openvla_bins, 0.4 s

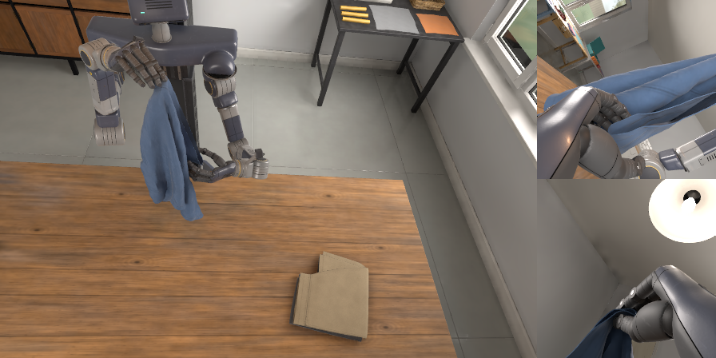R -256 -234 814, 71 71 -2, 35 -37 -86, 0, tips 17 39 125, 21 53 126, 4 48 126, -12 47 122, -28 49 109. L -238 -70 1112, -84 -52 -16, 34 -73 60, 49, tips 15 -15 124, 21 -79 125, 4 -79 125, -13 -80 121, -27 -82 109. Base. Camera 2044, 12 -58 -81

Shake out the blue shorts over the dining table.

128 128 128 128 128 128 0 128 128 128 128 128 128 128 128 128 128 128 128 128 128 128 128 128 128 128 128 128 128 128 126 128 128 130 128 128 130 128 128 130 128 128 130 128 128 128 128
